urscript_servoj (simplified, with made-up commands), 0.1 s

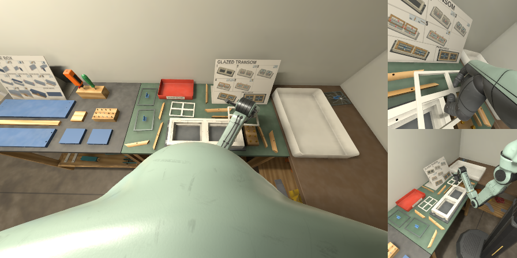R joints 32 14 115 -10 -92 13, 541 -306 113, 2 -1 -100, 66 -75 2, 11, tips 22 35 129, 24 75 131, 8 54 76, -13 51 67. Torso joints 667. Base. Head 0 62. Camera 95 0 788, 47 0 -88, 0 -100 0
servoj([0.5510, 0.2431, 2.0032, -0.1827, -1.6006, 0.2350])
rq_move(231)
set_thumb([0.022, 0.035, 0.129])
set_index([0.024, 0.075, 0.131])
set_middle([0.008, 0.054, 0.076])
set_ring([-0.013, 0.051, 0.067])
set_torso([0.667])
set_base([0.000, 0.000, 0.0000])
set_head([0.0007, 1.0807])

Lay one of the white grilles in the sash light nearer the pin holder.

servoj([0.4862, 0.1299, 2.1595, -0.2079, -1.6662, 0.2558])
rq_move(255)
set_thumb([0.022, 0.040, 0.126])
set_index([0.025, 0.068, 0.128])
set_ring([-0.013, 0.051, 0.068])
set_base([0.000, 0.000, -0.0002])
